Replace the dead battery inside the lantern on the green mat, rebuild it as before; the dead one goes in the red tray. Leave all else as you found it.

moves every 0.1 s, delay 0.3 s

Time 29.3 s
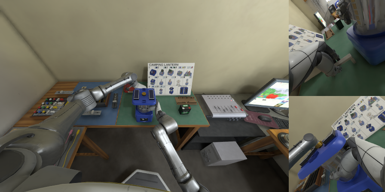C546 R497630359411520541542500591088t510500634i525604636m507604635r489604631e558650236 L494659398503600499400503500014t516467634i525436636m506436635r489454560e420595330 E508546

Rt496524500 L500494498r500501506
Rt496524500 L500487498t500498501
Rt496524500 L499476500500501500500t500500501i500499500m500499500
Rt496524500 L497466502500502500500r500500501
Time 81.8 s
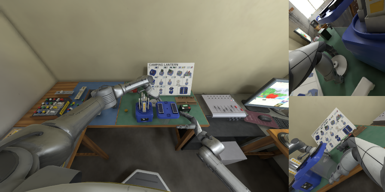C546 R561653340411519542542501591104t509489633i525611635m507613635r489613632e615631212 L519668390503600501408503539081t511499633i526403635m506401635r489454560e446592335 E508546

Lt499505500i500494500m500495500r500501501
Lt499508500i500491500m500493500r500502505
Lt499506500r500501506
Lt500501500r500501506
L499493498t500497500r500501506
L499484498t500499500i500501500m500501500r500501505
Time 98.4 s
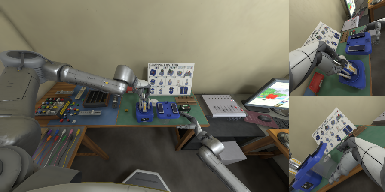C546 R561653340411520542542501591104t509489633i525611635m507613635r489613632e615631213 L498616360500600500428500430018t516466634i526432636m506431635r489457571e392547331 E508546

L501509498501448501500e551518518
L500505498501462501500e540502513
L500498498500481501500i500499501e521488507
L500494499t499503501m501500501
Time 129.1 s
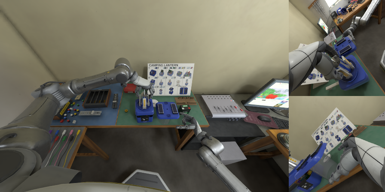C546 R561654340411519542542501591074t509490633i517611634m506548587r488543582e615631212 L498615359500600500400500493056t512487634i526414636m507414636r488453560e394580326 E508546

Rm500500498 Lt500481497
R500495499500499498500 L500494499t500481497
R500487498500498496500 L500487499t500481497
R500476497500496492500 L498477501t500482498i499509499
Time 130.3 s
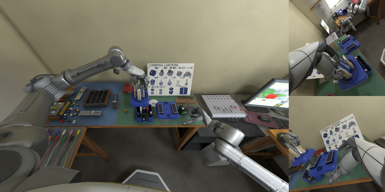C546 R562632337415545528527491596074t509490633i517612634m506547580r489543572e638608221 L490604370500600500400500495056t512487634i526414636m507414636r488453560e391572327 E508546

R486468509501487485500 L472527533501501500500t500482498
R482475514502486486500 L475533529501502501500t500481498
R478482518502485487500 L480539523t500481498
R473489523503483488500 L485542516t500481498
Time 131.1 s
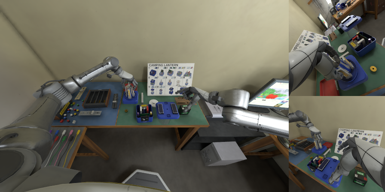C546 R551608344437577502484485598074t509490633i517612634m506547580r489543572e651562256 L468629396500600499400500499056t512487634i526414636m507414636r488453560e395580326 E508546

R456506538505479490500e450460572 L500510499t500481498e504502501
R459508535505479491500e445460564 L500505498t500481498e505503502
R465508530506480492500e449477551 Lt500481498
R472510523507480493500 Lt500481497i499508499
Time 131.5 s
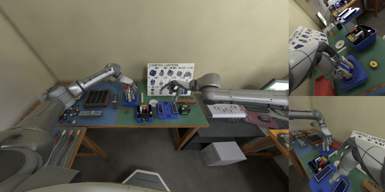C546 R533612360451587488451485586074t509490633i517612634m506547580r489543572e638551285 L467642397499600500400499499056t512487634i526414636m507414636r488453560e397586325 E508546

R478512516507479495500 Lt500481497
R483514511507479497500 Lt500481497
R487514507507479498500 Lt500481498m500510498
R490515504507479499500 Lt500481498
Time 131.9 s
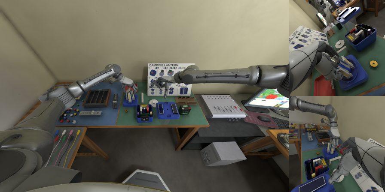C546 R520616372465592483426485566074t509490633i517612634m506547580r489543572e619543306 L468643397500600500400500499056t512487634i525415635m507415635r488453560e398586325 E508546

R493516502507480500500 Lt500481498
R496517500508480501500 Lt500481498
R498517498508480501500e481524507 Lt500481498
R499517496508479501500e480521507 Lt500481498
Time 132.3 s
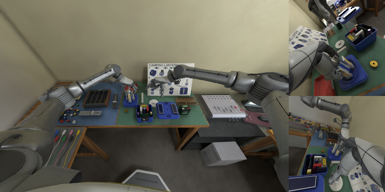C546 R515623375473595482410481539074t509490633i517612634m506547580r489543572e610559312 L467643397500600500400500499056t512487634i525415635m507415635r488453560e397586325 E508546

R499517496507479501500e478520507 Lt500481498
R500518496507479502500e477519507 Lt500481498
R500519495508479502500 Lt500481498
R500518495508479501500 Lt500481498
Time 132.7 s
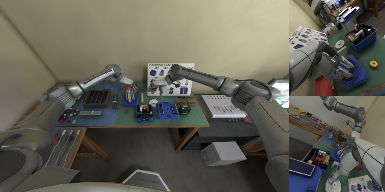C546 R514631375476596485403477508074t509490633i517612634m506547580r489543572e603569315 L467643397500600501400500499056t512487634i525415635m507415635r488453560e397586325 E508546

R500516496507480501500 Lt500481498
R500513497505484501500 Lt500481498
R500510497504488501500 Lt500481498
R500505497503493500500 Lt500481498
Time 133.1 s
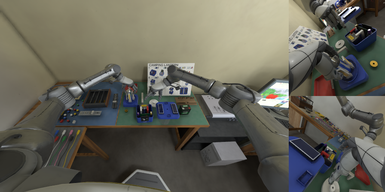C546 R514638373477597488406475476074t509490633i517612634m506547580r489543572e595576317 L467643397499600500400499499056t512487634i525415635m507415635r488453560e397586325 E508546

Lt500481497
Lt500481497
R501499499500500500500 Lt500481498
Lt499481498
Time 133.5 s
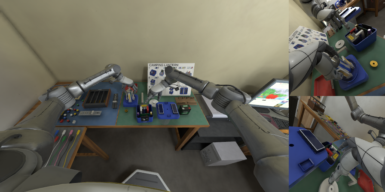C546 R514642373478597490411476461074t509490633i517612634m506547580r489543572e589579318 L468643397500600500400500499056t512487634i525415635m507415635r488453560e398586325 E508546

Lt499481498
Lt499483498i499507499m500509498
Lt500492499i500503500m500504499
Lt500501500i500499500m500500501
Lm500499500
hold
Lt500501500i500499500m500499499
Lt500501500i500498500m500499500
L500499499t499505500i500494500m500494500r500501502
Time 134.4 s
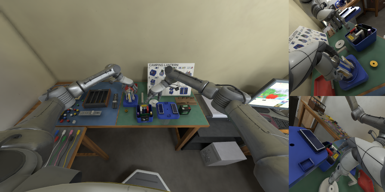C546 R514642373478597490411476461074t509490633i517612634m506547580r489543572e589579318 L467643397500600500400500499060t512489634i525413635m507413636r488453560e397586325 E508546

Lt499504500i500494500m500493500r500502505
Lt500502500i500496500m500495500r500501506
Lt500499500m500499500r501501506
L501494498r501501505
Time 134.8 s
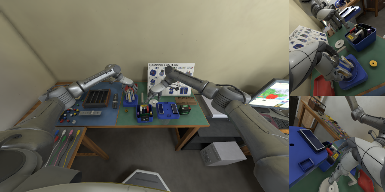C546 R514642373478597490411476461074t509490633i517612634m506547580r489543572e589579318 L467643397499600500400499499067t512492634i525409635m507409635r488454561e398586325 E508546

L501488498r500502504
L501479499r500501503
L501472499
L500467499
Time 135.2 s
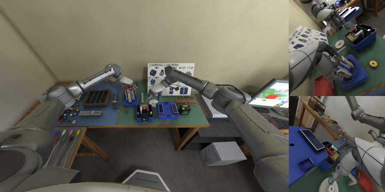C546 R514642373478597490411476461074t509490633i517612634m506547580r489543572e589579318 L467642397499600500400499499070t512492634i526406635m507406635r489456569e397586325 E508546

L500467498
L501472498
L501478499
L501486499
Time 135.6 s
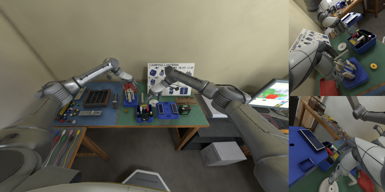C546 R514642373478597490411476461074t509490633i517612634m506547580r489543572e589579318 L467630397499600501400499499070t512492634i526406635m507406635r489457571e396581326 E508546

hold
hold
L500499499
hold
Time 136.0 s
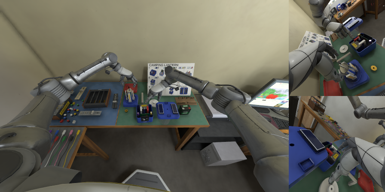C546 R514642373478597490411476461074t509490633i517612634m506547580r489543572e589579318 L467623397499600500400499499070t512492634i526406635m507406635r489457571e395577327 E508546

hold
Lt500503501i499496501m499509498
Lt499509501i496490501m498525487
Lt498514500i493485500m499542463
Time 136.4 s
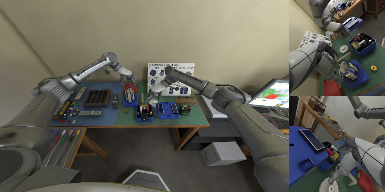C546 R514642373478597490411476461074t509490633i517612634m506547580r489543572e589579318 L467623397499600500400499499070t512492634i526406635m507406635r489457571e395577327 E508546

Lt498514498i493487498m500533456
Li495493498m502518463
hold
Lm500502493
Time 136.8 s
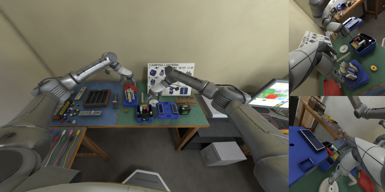C546 R514642373478597490411476461074t509490633i517612634m506547580r489543572e589579318 L467623397499600500400499499070t510504635i520392636m505444609r489457571e395577327 E508546

Lm500500497
hold
Lt500498501i499503501
R500504498 L502500497500498500500t501493501i500508501
R500511498 L503501495500495500500t502489501i500511501
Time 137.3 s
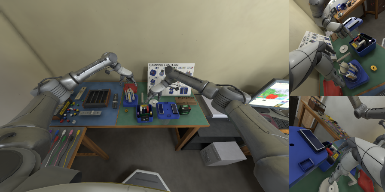C546 R514642373478597490411476461074t509490633i517612634m506547580r489543572e589579318 L467623397499600500400499499073t509510633i517388634m507453581r489457571e395577327 E508546

R499519499500499500500 L505502492500492500500t502488500i500512500
R499522499 L507503489500488500500t502490500i500510500e492503494
R499520498 L509505486500484500500t502491500i500510500
R501514498 L510506483501480500500t502490500i500510500
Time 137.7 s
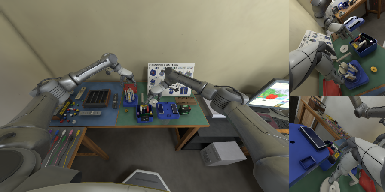C546 R514645373478597490411476461074t509490633i517612634m506547580r489543572e588580318 L468623396499600500400499495062t510503634i516397636m507453580r489457571e394578326 E508546

R501510498 L513508479501477500500t502490500i500511500
R501508498 L514509477500475500500t502491500i500505500
R501508498 L515509477500473499500t500497500i500504500
R501510499i500499501e489502502 L516510477500472499500t500499500
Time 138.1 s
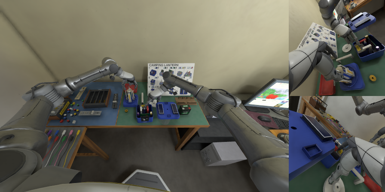C546 R514654373478597489412476460074t509490633i517612634m506547580r489543572e584585318 L472626390499600500405499469040t512488634i516412635m507453580r489457571e389580322 E508546

R500510498e491501502 L515510477500473500500t500499500
R499509498i500495502 L515510478501473500500t500498500
Ri501492503 L515510478501472500500t500498500i500505500m500500499
Ri501491503 L514510478500472500500t500501500i500501500m500501500
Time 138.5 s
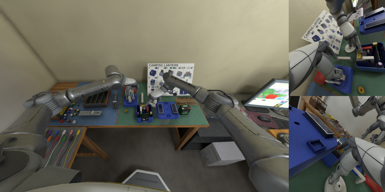C546 R514656374476596489412474460076t509490633i516617632m506547580r489543572e582586318 L478631381499600499424499435032t513483634i516417636m507453580r489457571e385588317 E508546

Ri501490503 L513510479500472500500t500499500i500499500m500501500
Ri502489503 L514510479500473500500m500500501
Ri502489504 L513509479500474500500
Ri502488504 L512508481500476501500
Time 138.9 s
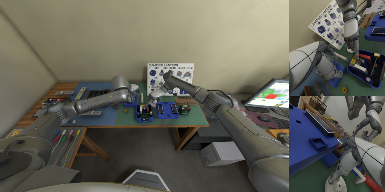C546 R514656374475596489413472460076t509489633i515617632m506547580r489543572e581586318 L483635372500600500455500411029t513482634i516420636m507453580r489457571e391601314 E508546

Ri502486504 L510507484500480501500
Ri502484504 L509506486500484501500
Ri502483505 L506505490500487501500
Ri501483505 L505504493500491501500
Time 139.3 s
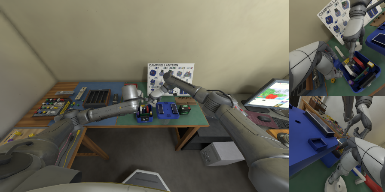C546 R513656374474596489413472460076t509489633i516616633m506547580r489543572e581586319 L489638364501600500490500401029t513481634i516418636m507453581r489457571e403613312 E508546

L503502496499495501500
L501500498
Ri502484504 L500500499500499500500
L499500500
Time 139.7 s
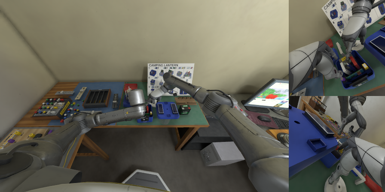C546 R513655374474596489413472460075t509489633i516614633m506547580r489543572e581586319 L491640361500600501507501400029t513481634i516418636m507453581r489457571e412618311 E508546

hold
hold
hold
hold
hold
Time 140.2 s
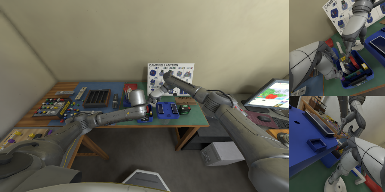C546 R513655374474596488413472460075t509489633i516614634m506547580r489543572e581586319 L492640360500600500508500400029t513481634i516418636m507453581r489457571e413619311 E508546

L500500501
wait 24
L500507499
L501514500500501500500
Ri501484504 L501516500e498502497
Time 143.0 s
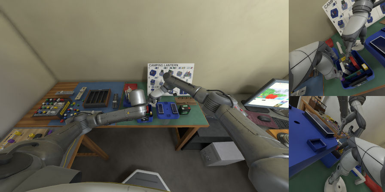C546 R513655374474596488413472460075t509489633i516614633m506547580r489543572e581586319 L492640361500600500508500400029t513481634i516418636m507453581r489457571e413619311 E508546

L500514500e498501498
L500512499500500500500
L500510499
hold
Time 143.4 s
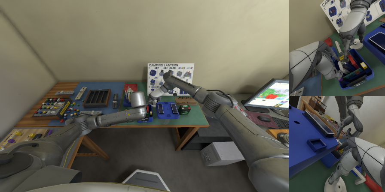C546 R513655374474596489413472460075t509489633i516614633m506547580r489543572e581586319 L492645361500600500507500400029t513481634i516418636m507453581r489457571e412620310 E508546

L500502500
hold
Lt501497500i500504500
Lt501493500i500507500
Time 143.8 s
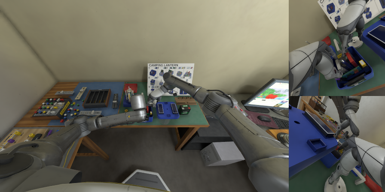C546 R513655374474596488413472460075t509489633i516614633m506547580r489543572e581586319 L492649361500600500507500400029t513481634i516418636m507453581r489457571e412621308 E508546

Ri502484504 Lt502490500i500505500
Lt500501500i500506500
Li500503500
Lt501486497i501514497m500500498r500500499
Lt503470492i504527491m500500496r500500497
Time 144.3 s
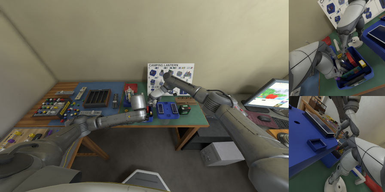C546 R513655374474596489413472460075t509489633i516614633m506547580r489543572e581586319 L492649361500600500507500400023t514477634i516422636m507453581r489457571e412621309 E508546

Lt504460486i506536485
L500499500t504462486m500500496r500500497
L500496500t504461486i506536485m500500497r500500497
L500494500t504462486m500500497r500500497
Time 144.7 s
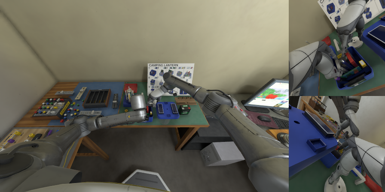C546 R513655374474596488413472460075t509489633i516614633m506547580r489543572e581586319 L492649361500600500507500400021t514477634i516425635m507453579r489456570e412621308 E508546

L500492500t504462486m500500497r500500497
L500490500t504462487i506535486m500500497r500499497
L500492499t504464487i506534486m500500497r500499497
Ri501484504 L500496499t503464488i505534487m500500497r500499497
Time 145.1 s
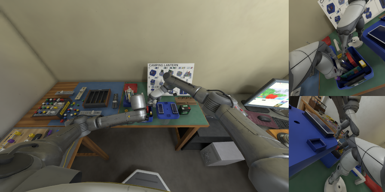C546 R513655374474596488413472460075t509489633i517614633m506547580r489543572e581586319 L492649361500600500507500400020t514476634i516426635m507453574r489456566e412621308 E508546

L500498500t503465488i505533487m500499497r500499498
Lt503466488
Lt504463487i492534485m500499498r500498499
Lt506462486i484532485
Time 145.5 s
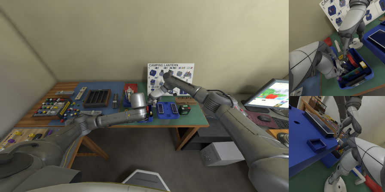C546 R513655374474596489413472460075t509489633i516614633m506547580r489543572e581586319 L492646361500600500507500400020t514476634i519425635m507453570r489455562e412620310 E508546

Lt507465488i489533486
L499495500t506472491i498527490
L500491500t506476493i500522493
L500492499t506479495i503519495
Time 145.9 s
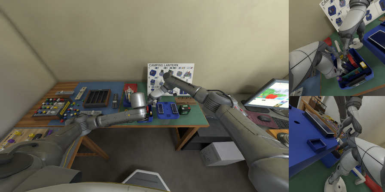C546 R513655374474596489413472460075t509489633i516614633m506547580r489543572e581586319 L492646361500600500507500400020t514475634i522425636m507452568r489453560e412620310 E508546

L500497499t505481496i502517496
Lt505483497i502515497
Lt505484497i502514497
Lt505486497i502514497
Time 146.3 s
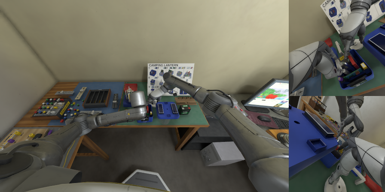C546 R513655374474596489413472460075t509489633i516614633m506547580r489543572e581586319 L492643361500600500507500400021t514476634i516425635m507452567r489453560e413619310 E508546

Lt505487497i502513497
Lt504487497
Lt504487498
Lt504488498i502512497
Lt504488498
Lt504487498
Lt504487498
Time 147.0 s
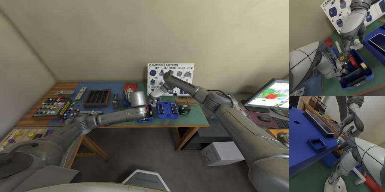C546 R513655374474596489413472460075t509489633i516614633m506547580r489543572e581586319 L492643361500600500507500400022t514476634i516424636m507452567r489453560e413619310 E508546

Ri502484504 Lt504487498
Lt504488498
Lt504488498
Lt504488498
Lt503488498
Lt503488498
Lt503488498
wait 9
Ri501484504
hold
R500506498 L500497500
R500498498 L499490500
R500486499 L497484499500503500500
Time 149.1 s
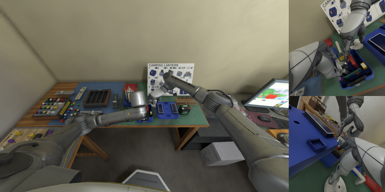C546 R513655374474596488413472460075t509489633i516614633m506547580r489543572e581586319 L492643361500600500507500400022t514476634i516424635m507452567r489453560e413619310 E508546

R500471499 L493484498500508500500
R500458497501503497500t501505501i500495501e520476502 L488490496500513500500e474486501
R497454493500510497500t501508501i499500499e530474497 L483500495500518500500
R495457491499518497500t502510500i499498498e535474494 L479508495500522500500
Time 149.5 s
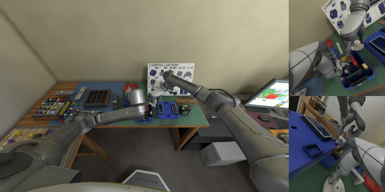C546 R513652373477597489412474460068t509489633i517601637m506547580r489543572e583585318 L491639360500600500504500400022t514476634i516424635m507452567r489453560e413618310 E508546

R494467490498523497500t501510500i499495498 L476513494500525500500
R494475491498526497500t502510500i500493499 L474515495500526500500
R495482492498528497500t502511500i500492500 L474516495500527500500
R496488494499529497500t502511500i500491500 L474516495500528500500
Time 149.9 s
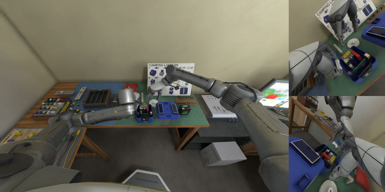C546 R512634371480598493405478477056t510499634i516597636m506547580r489543572e596574317 L484640359499600500477500403022t514476634i516424635m507452567r489453560e399612308 E508546

R497493495499529497500t502511500i500495500e513467497 L474516495500528500500
R498496496498528497500t501504500i500495500 L474518495500526499500
R498499496498528498500t500502500i500496500 L476521495500524499500
R497501496498528498500t500501500 L479527496500521500500
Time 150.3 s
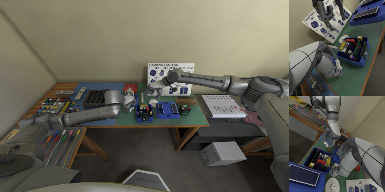C546 R510628369483599498403484517038t512513634i516586635m506547580r489543572e608563313 L473646357498600501441500419022t514476634i516424635m507452567r489453560e380604300 E508546

R497503496499528497500 L485532497500516500500
R498503497499529497500t501503500 L491534498500510500500
R498504497499529497500t500501500i500497500r500500499 L495528498500505500500
R497505496498529496500t500499500i500499500 L498520499
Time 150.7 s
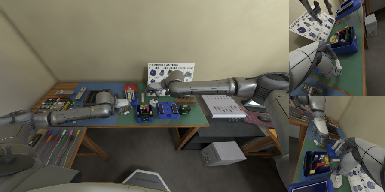C546 R509627368488599500417490554032t513517634i516582635m506547580r489543572e611557312 L464656355499600501418500443022t514476634i516424635m507452567r489453560e370593296 E508546

R496508495498529496500t500499500 L500512499
R496511494499528496500t500502500i500501500 L501507498
R496515492499526496500e476522507 L501503499500500500500
R495516491499523496500e476518507 Lt501487497i502511498
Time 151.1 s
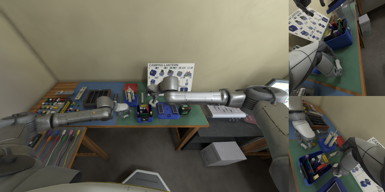C546 R508629366493600501445495583030t513517634i516581635m506547580r489543571e609571311 L462667355499600501414500449022t514476634i516424635m507452567r489453560e369595294 E508546

R496517491498520497500 Lt501487497
R496516492499516497500 Lt501487497
R497513493499511498500 Lt501487497
R498509495499507498500 Lt501487498
